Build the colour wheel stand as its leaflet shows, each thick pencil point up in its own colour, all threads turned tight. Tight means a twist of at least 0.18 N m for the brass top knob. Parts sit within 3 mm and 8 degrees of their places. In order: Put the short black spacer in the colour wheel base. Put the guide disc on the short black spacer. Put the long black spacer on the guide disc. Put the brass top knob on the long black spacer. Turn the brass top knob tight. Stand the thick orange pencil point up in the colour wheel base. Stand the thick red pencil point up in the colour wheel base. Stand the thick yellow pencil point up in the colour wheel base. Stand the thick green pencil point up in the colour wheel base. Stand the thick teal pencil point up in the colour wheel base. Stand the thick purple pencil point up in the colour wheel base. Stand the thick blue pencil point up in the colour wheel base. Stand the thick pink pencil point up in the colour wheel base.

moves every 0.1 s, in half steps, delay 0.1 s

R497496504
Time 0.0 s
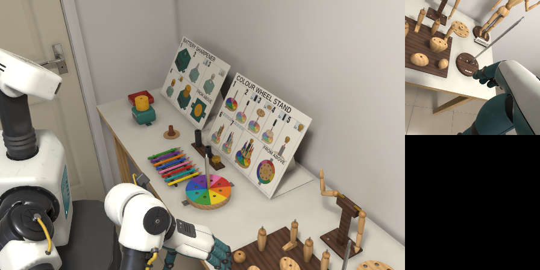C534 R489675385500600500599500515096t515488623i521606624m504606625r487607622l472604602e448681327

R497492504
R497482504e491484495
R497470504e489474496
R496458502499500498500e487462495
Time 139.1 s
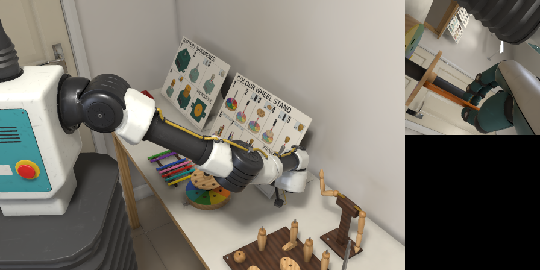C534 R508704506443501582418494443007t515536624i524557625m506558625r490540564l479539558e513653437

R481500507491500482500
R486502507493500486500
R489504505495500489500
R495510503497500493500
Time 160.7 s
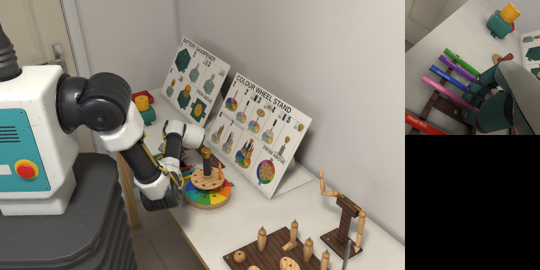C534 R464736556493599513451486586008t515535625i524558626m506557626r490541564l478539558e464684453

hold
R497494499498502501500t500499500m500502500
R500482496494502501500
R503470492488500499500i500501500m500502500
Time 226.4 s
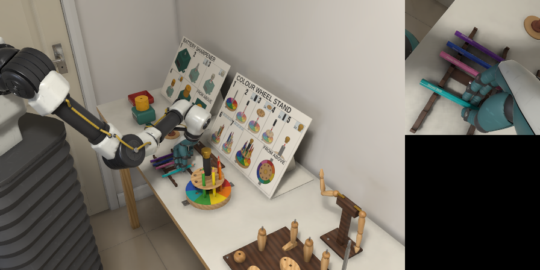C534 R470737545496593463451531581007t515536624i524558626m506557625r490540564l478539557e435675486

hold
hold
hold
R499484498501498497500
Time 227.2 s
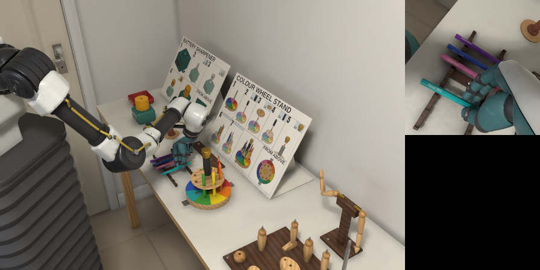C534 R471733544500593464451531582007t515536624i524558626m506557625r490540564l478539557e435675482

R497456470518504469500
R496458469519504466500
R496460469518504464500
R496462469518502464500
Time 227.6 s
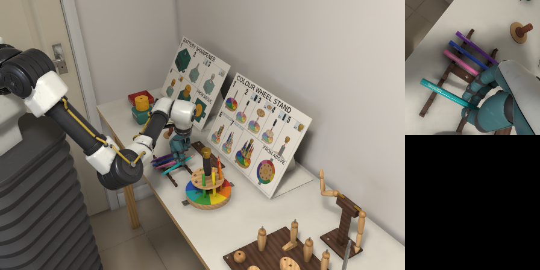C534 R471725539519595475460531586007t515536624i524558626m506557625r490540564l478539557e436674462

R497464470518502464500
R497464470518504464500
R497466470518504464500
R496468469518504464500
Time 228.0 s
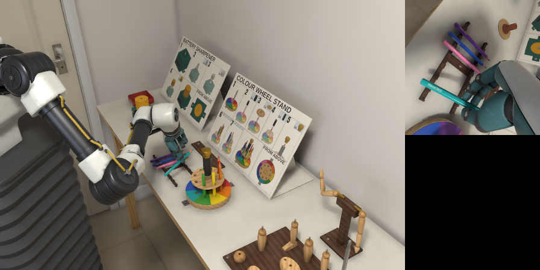C534 R472717533541590486469528591007t515536624i524558626m506557625r490540564l478539557e436667444

R498468468518504464500
R500468469518504464500
R500470469518504463500
R500472469518504463500
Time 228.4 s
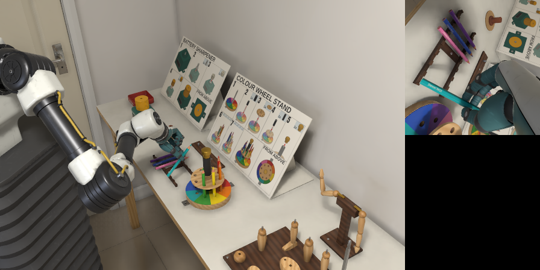C534 R472710527562579497478522595007t515536624i524558626m506557625r490540564l478539557e435659429

R502472468517506461500
R505474469517506461500
R507478468517506461500
R507480468516506464500
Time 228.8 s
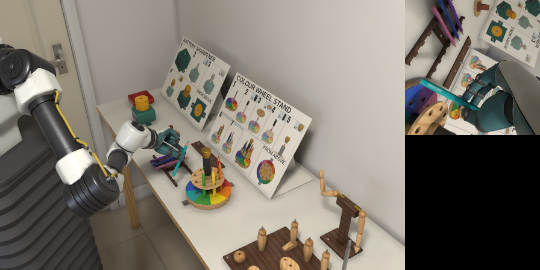C534 R473704521580560503486514598007t515536624i524558626m506557625r490540564l478539557e430653420

R507482468516508464500
R509484469517508461500
R512488470517508461500
R513490472515508462500
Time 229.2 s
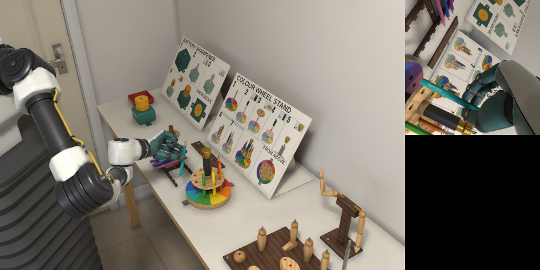C534 R475700514592538505493505600007t515536624i524558626m506557625r490540564l478539557e429648415

R514494473516510464500
R514502478513510467500
R512510483511508472500
R508516489507506481500
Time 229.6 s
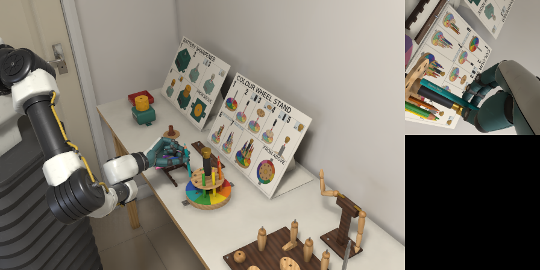C534 R478698508599514502499496600007t515536624i524558626m506557625r490540564l478539557e424652415

R506518495505504487500
hold
R501504502
hold
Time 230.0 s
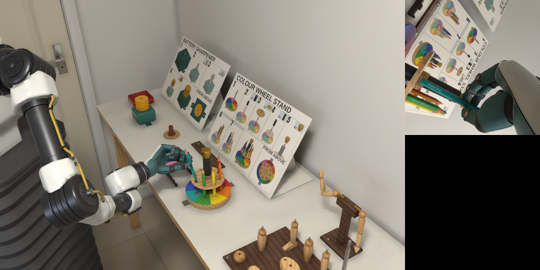C534 R479701506600503499501492600007t515536624i524558626m506557625r490540564l478539557e419657417

hold
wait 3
R500498504
hold
hold
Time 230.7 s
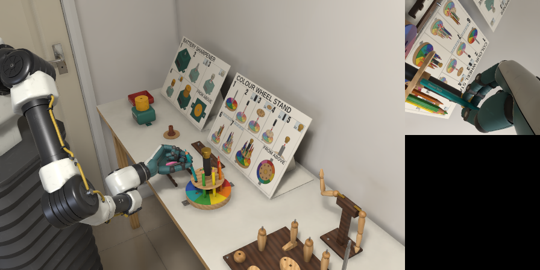C534 R480701506600503499501492600007t515536624i524558626m506557625r490540564l478539557e419657417

hold
R499500507495500498500
R498504510491500495500
R500506509
R500504504
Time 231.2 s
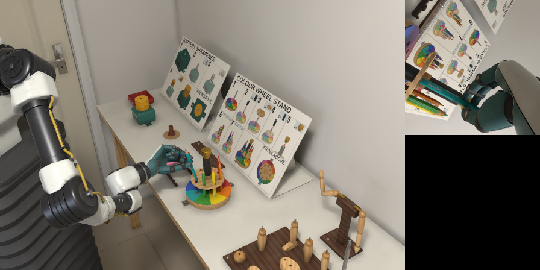C534 R480702507600502499501495600007t515536624i524558626m506557625r490540564l478539557e419658418

R496502502
R494500501
R494498501
R494498501
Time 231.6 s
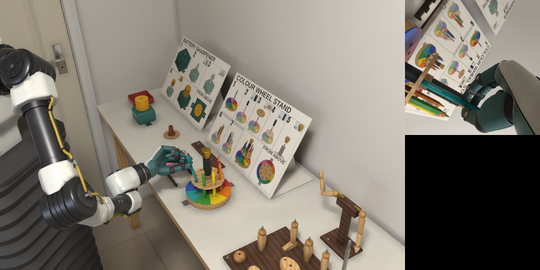C534 R479703507600501499501495600007t515536624i524558626m506557625r490540564l478539557e418659418

hold
R496500500
R501500502498500501500
R504502505498500505500
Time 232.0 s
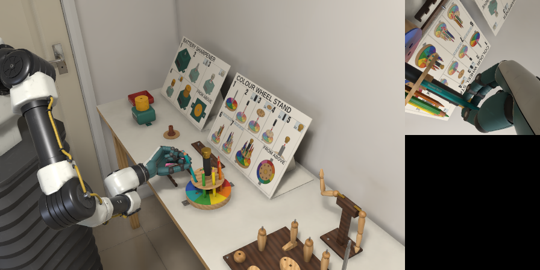C534 R478703507600502499501495600007t515536624i524558626m506557625r490540564l478539557e417659418

R511500508494500512500
R516500510493500517500
R516500510492500520500
R513502509492500520500
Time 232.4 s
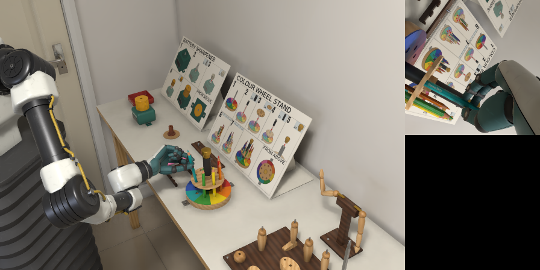C534 R481704508599510499501499600007t515536624i524558626m506557625r490540564l478539557e420658418

R510502506494500516500
R507504505496500511500
R503510505497500508500
R500518504
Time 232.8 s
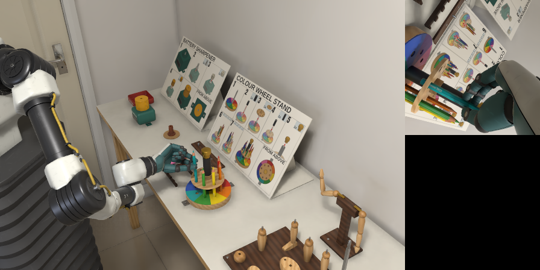C534 R483706508598520498501503600007t515536624i524558626m506557625r490540564l478539557e424655417

R499524503
R499528503
R499524503
R499520503
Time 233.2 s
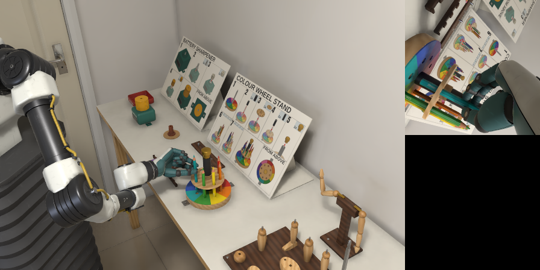C534 R483711509598521498501504600007t515536624i524558626m506557625r490540564l478539557e421658419

R499512503
R499506503
R499502503
hold
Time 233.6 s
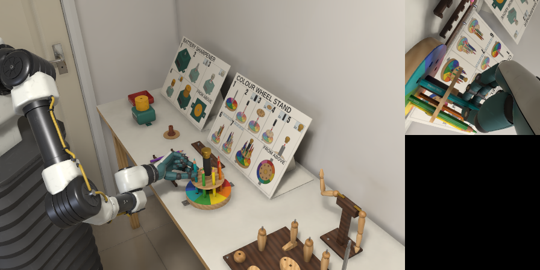C534 R483714508598521498501504600007t515536624i524558626m506557625r490540564l478539557e420660420

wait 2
R498498501501500502500
R500500500504500503500
R500502500
R498504501
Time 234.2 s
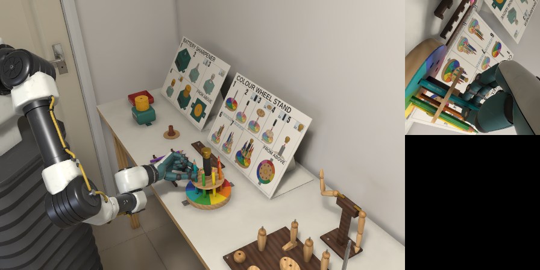C534 R483714508597522498501503600007t515536624i524558626m506557625r490540564l478539557e420660420

R497506504
R499506503
R499500503
R499494503
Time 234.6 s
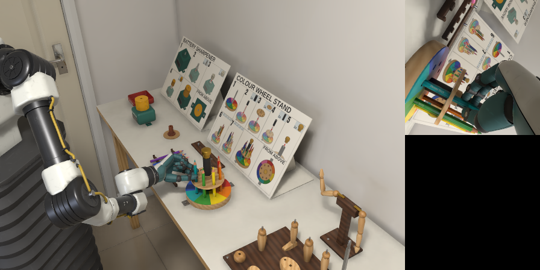C534 R483716508597522499501502600007t515536624i524558626m506557625r490540564l478539557e419661420

R499492503
hold
R499496503500502500500
hold
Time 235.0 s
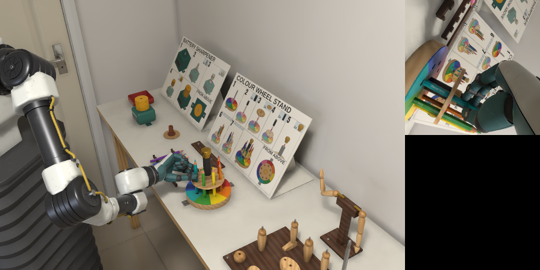C534 R483715508597523499501502600007t515536624i524559626m506557625r490540564l478539557e420660420

hold
hold
R497498499501498493500
R495500498505498487500
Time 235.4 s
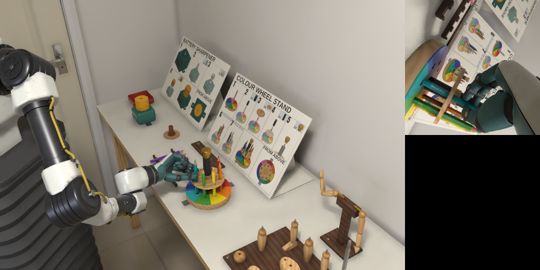C534 R483715508597523498502502600007t515536624i524559626m506557625r490540564l478539557e419661420

R496502500503500488500
R496502502503500492500t501501500m500499500
Rm500499500
R496498502t500499500i500501500m500501500
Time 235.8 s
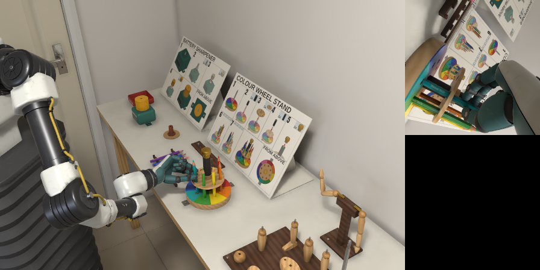C534 R483715508599515499501500600007t515536624i524559626m506557626r490540564l478539557e418662421

R488494503t500497500i500504500m500504500
R477490502t499496500i500504500m500504500
R474478501500500504500t500497500m500504500
R479466497499500507500t500502500i500497500m500499500r500500502l501500502
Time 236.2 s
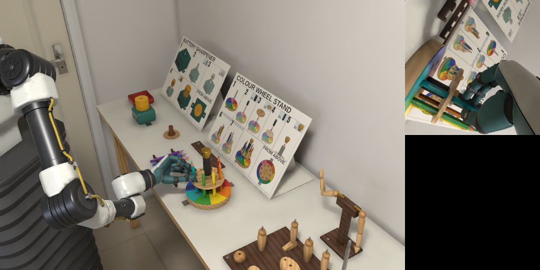C534 R481715508599515499501499600013t515533625i524562626m506560626r490540564l478539557e416663420

R483458497498500510500t500505499i499497499m500497499r500500501l501500501
R485460496498502510500t500504500i500495500m500495500r500500502l500500502
R494472501499502507500t500503499i500498499m500499499r501500500l500500501
R502488504t500501500i500498500m500498500r500500501
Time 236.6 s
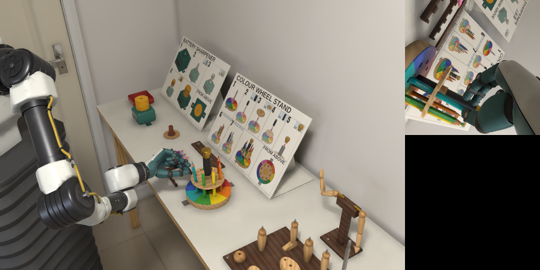C534 R477708507598521499501500600008t515536624i524559625m506558625r490540565l479539559e418657416

R508496507t500502500r500500499l500500499
R511498508t500498500i500501500m500501500r500500501l501500500
R512498507t500501500i500499500m500499500r500500499l500500499
R512498506t500499500m500499500r500500501l500500501
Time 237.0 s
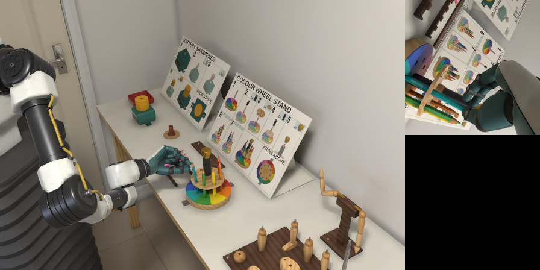C534 R478707507597523498502500600005t515537624i524557625m506557625r490540566l479539559e419656416

R510498506m500499500
R510498506
hold
hold
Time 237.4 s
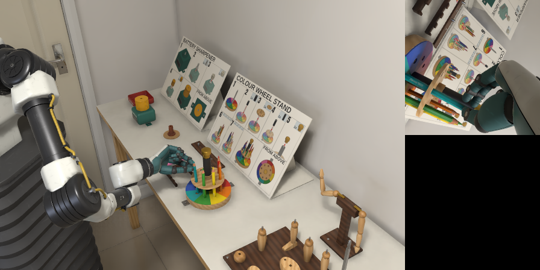C534 R481707508597523498502500600005t515536624i524556625m506556625r490540566l478539560e421656417

hold
R499496507
R500498509
R502498508
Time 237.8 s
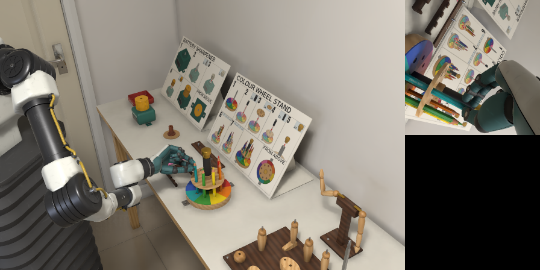C534 R481707508597522498502500600005t515536624i524556625m506557625r490540566l478539560e421656417

R503498507
hold
R503498505
R504498505
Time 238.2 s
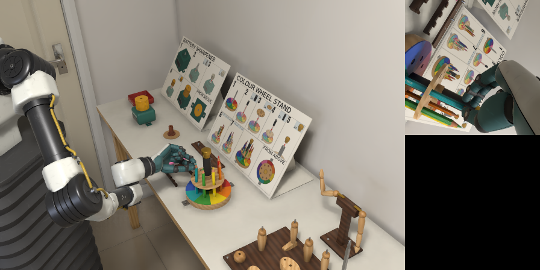C534 R482707509597522498502500600005t515536624i524556625m506557625r490540566l478539560e421657418

R504496505
R495486504
R487476504
R482472504t500501500
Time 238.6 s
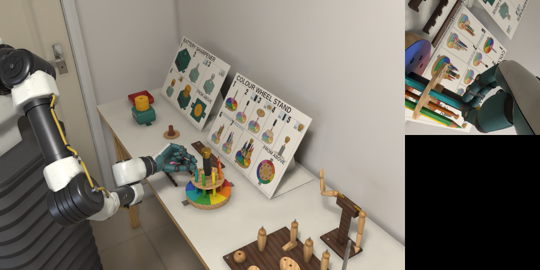C534 R482706510597522498502500600005t515536624i524556625m506557625r490540566l478539560e422657418

R483472502
R488482503
R495490503
hold
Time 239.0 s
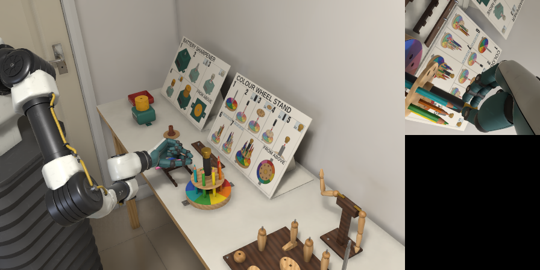C534 R479701510597523498502500600005t515537624i524556625m506557625r490540566l478539560e422655416

R499498503
hold
R493496508499498503500
R485492516497498508500
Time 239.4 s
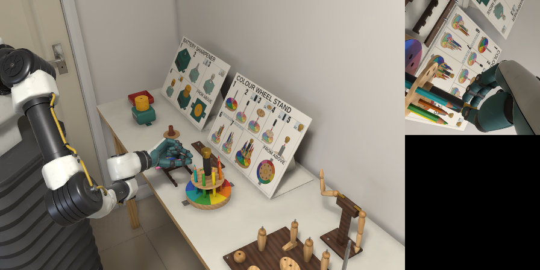C534 R479701510597523498502500600004t515537624i524556625m506557625r490540566l478539560e422655416

R479494526493498517500t500495500i500505500m500505500
R480502536489498523500
R480508545487498528500
R480512552487498533500t500498500
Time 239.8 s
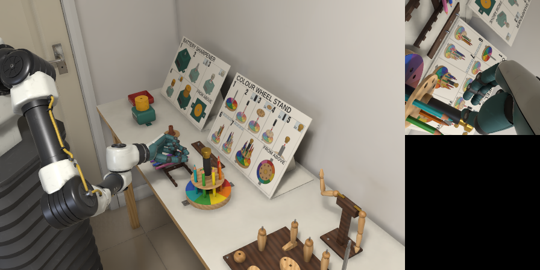C534 R476702515594534498500506600013t515533624i524561625m506561625r490540566l478539560e419658417

R480514556486496536500
R483516557484494536500
R483520557484494536500
R483522557484494536500
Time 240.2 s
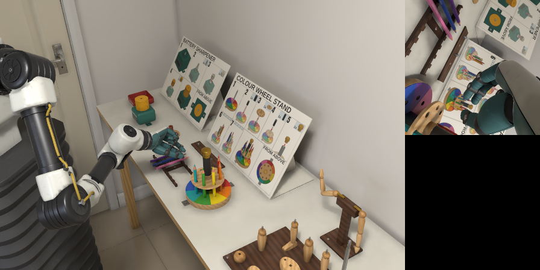C534 R472706525583556496495515599014t515532624i524561625m506561625r490540566l478539560e409671428

R483520557484496536500
R483520557484496536500
R483520557485496538500
R485520556485496538500
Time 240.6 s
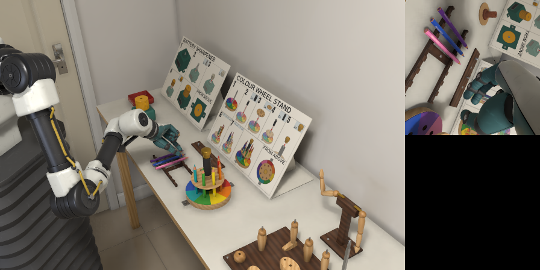C534 R468712536567574491487523596014t515532624i524561625m506561625r490540566l478539560e410681445

R485520556484496536500
R485520556484496536500
R485520556485496538500
R487520555484496536500
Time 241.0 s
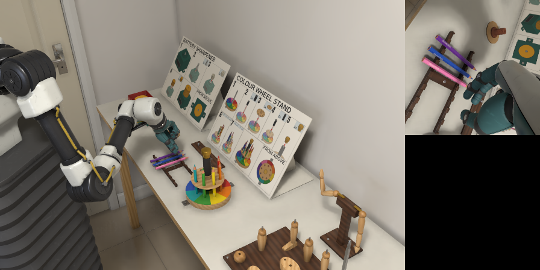C534 R465717547546587484478529593014t515532624i524561625m506561625r490540566l478539560e414684463

R487522555484496536500
R485522556486496536500
R485522556486496536500
R486522553486496536500
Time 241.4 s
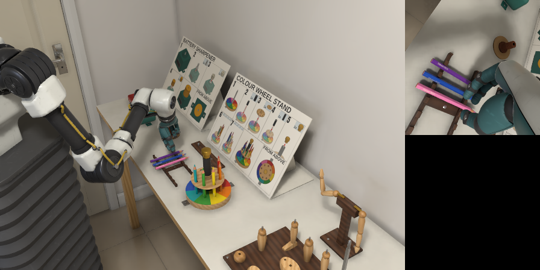C534 R461722558524594475467532589014t515532624i524561625m506561625r490540566l478539560e419683482

R487524551486496536500
R488526548487496533500
R490526538489498528500
R492524526492498520500
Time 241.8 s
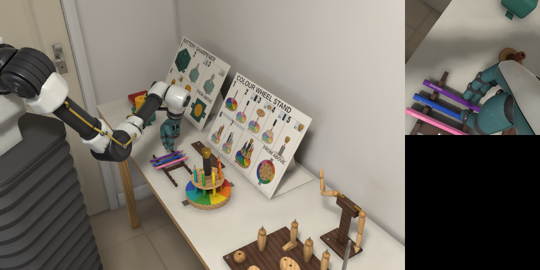C534 R458728568502594466457532584014t515532624i524561625m506561625r490540566l478539560e423678500

R494518514497498512500
R495506504500500504500
hold
R499496498
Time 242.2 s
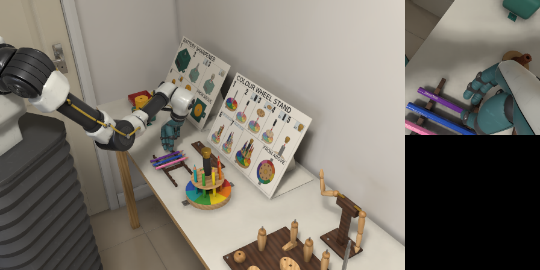C534 R457731570495593463454531583014t515532624i524561625m506561625r490540566l478539560e425674507

hold
R497498499
R500506496
R500514491500502500500
R501518488
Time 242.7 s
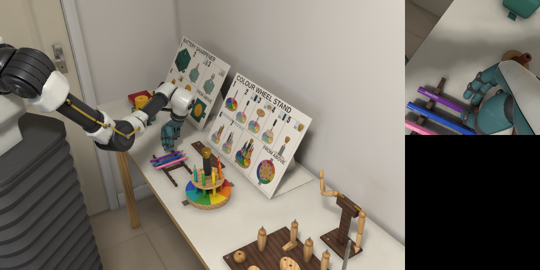C534 R457732570495593463454530583014t515532624i524561625m506561625r490540566l478539560e425674507

R502518490
R501514493
R500508496
R498504496
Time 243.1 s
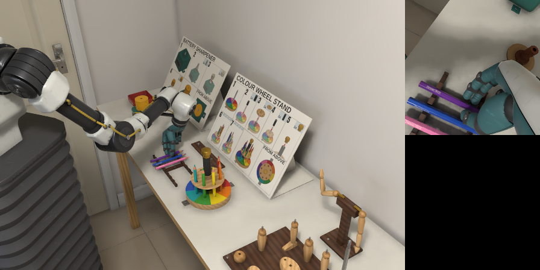C534 R458736568494593463455530584014t515532624i524561625m506561625r490540566l478539560e425674506

hold
Rm500501501
Rt500505500i500496500m500496501
hold
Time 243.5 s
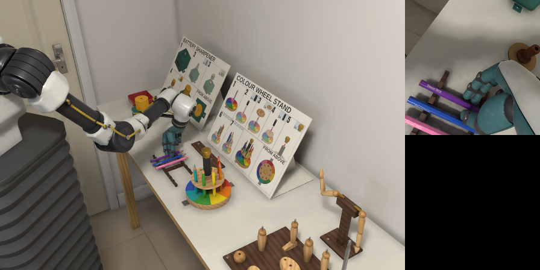C534 R458737568494593463455530584014t515532624i524561625m507561625r490540566l478539560e425674506

Ri500495500m500495500
Ri500495500m500495500
Ri500499500m500499500
Rr500500498l501500499
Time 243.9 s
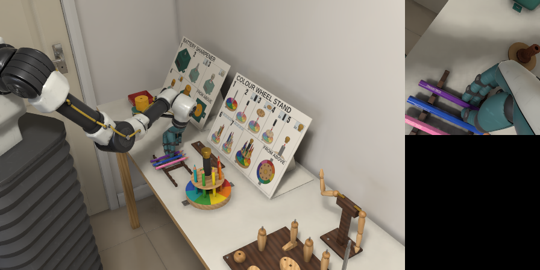C534 R458737568494593463455530584007t515535625i524556626m507556626r490540566l478539560e425674506

Rl501500498
Rr500500498
hold
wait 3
R496498497
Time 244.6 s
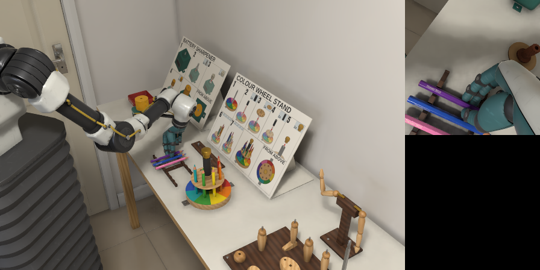C534 R458737568494593463455531584007t515535625i524557626m507556626r490540564l479539558e425674506

hold
hold
hold
R498484496499500498500
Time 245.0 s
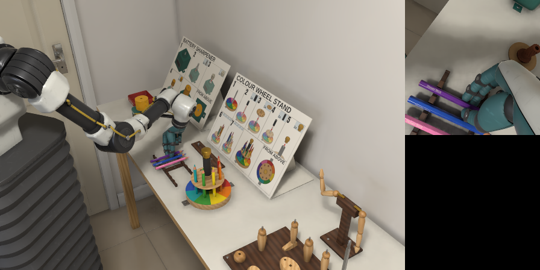C534 R458737568494593463455530584007t515535625i524557626m507556626r490540564l479539558e425674506

R501470493500502496500
R511458486504504489500
R518454473507506483500
R528450462512508474500
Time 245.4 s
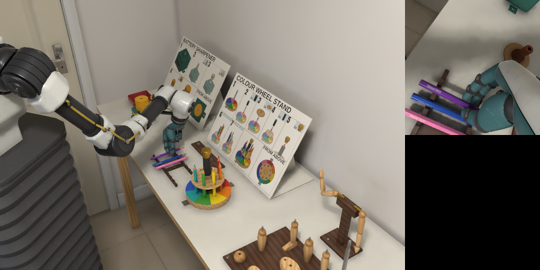C534 R460731566498594465458531585007t515535625i524558626m507557626r490540564l479539558e425676503

R534448455516508468500
R535450452517508465500
R535452452516508464500
R531456454514508464500
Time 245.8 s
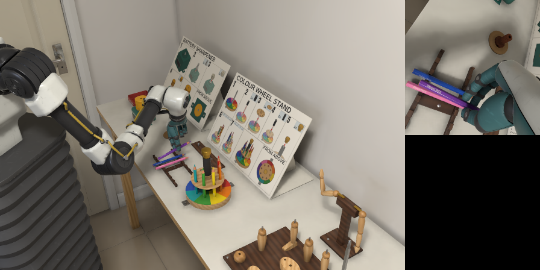C534 R468722558518595475470530591007t515535625i524558626m507557626r490540564l479539558e426680486

R530458457514508464500
R528460457516508464500
R527462458515508462500
R522464458515506462500
